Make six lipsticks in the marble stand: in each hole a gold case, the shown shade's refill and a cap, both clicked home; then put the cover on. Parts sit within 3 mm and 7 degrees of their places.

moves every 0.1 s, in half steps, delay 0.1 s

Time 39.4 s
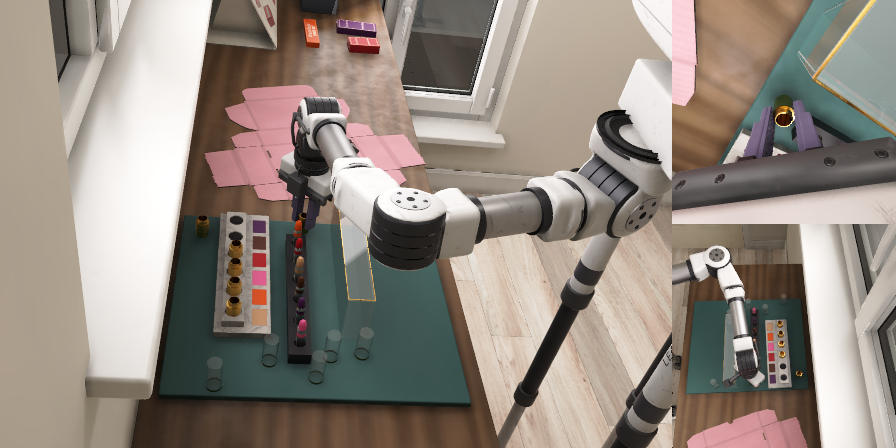C539 R514722518499600500575501434023e543650433

R472458485499532498500
R457464479499538498500
R449478475500538500500
R444486473500538500500
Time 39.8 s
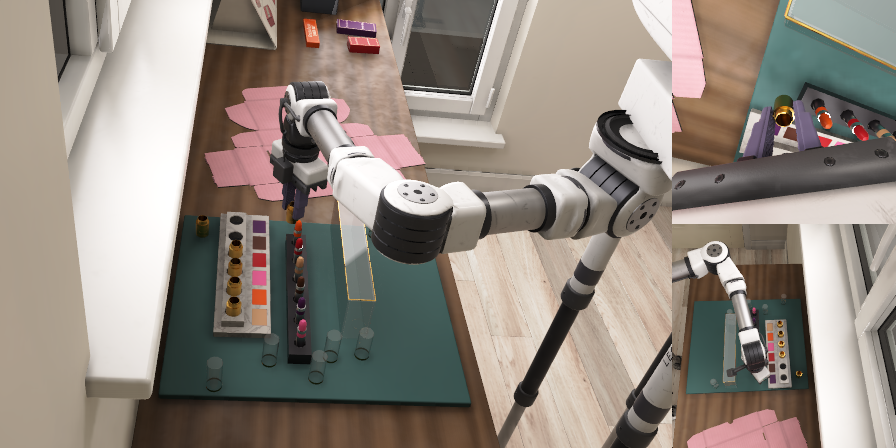C539 R507714514500600500558500418023e543646432

R443492471500538500500
R443496471500538500500
R443498471498538501500
R444500473498538501500
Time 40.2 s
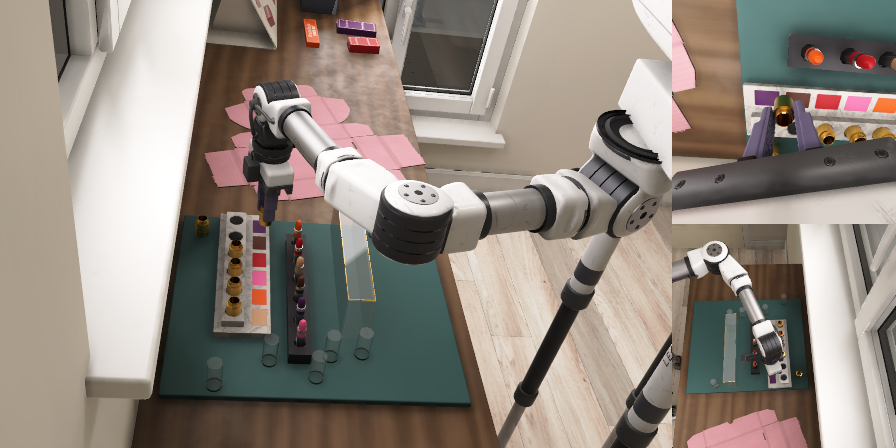C539 R495712508500600500532500405023e543646432

R446504474500536500500
R459510478500528500500
R474512484501518502500
R489508494501510502500
